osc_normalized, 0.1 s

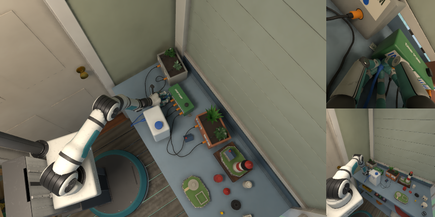R 663 392 33, 86 17 -49, 13 -99 -10, 11, tips 0 -14 146, 15 -4 145, 8 10 146, -7 12 146, -13 -4 145. Base. Camera 507 -165 1474, 7 32 -95, 95 -32 -4

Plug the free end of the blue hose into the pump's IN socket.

[-0.017, -0.003, 0.011, 0.000, 0.000, 0.000, 0.78, 0.000, -0.058, 0.019, 0.063, -0.019, 0.031, 0.045, 0.063, 0.032, -0.044, 0.057, 0.032, -0.070, -0.019, 0.032, 0.000, 0.000, 0.000]
